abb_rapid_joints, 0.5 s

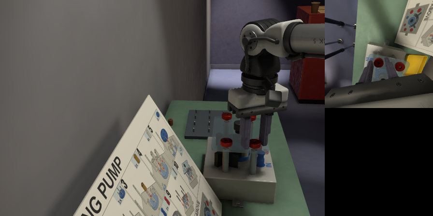R joints -84 113 80 130 66 82 -163, 579 82 994, 0 0 -100, 90 44 0, 33. Torso joints 621. Base. Camera 645 715 1348, 19 -90 -40, -98 -18 -5
MoveAbsJ [-83.8,113.4,79.7,130.2,65.6,82.3,-162.7], vmax, fine, tool0;
g_MoveTo 32.5;
Set_torso [620.9];
Set_base [0.0,0.0,0.0];

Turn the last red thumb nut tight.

MoveAbsJ [-83.3,110.8,78.9,130.3,67.0,84.6,-152.6], vmax, fine, tool0;
g_MoveTo 0.0;
Set_torso [622.0];
Set_base [0.2,0.1,0.0];
